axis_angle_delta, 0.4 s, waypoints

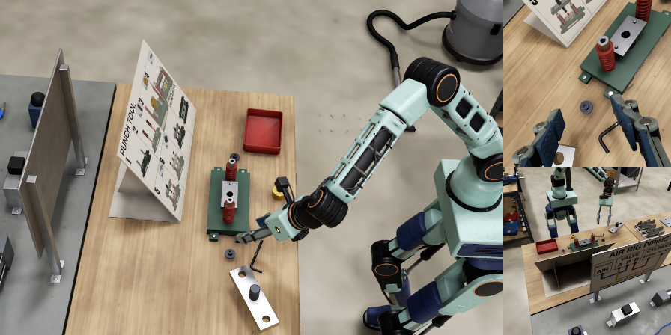R 620 172 1047, 48 -32 -82, -66 -75 -9, 62. Base. Camera 739 1086 2410, -6 -63 -77, -100 0 8

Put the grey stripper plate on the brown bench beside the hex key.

position: 2.8 -8.4 0.5; rotation: 0.23 0.21 -0.95 24.8
base: 0.0 0.0 0.0
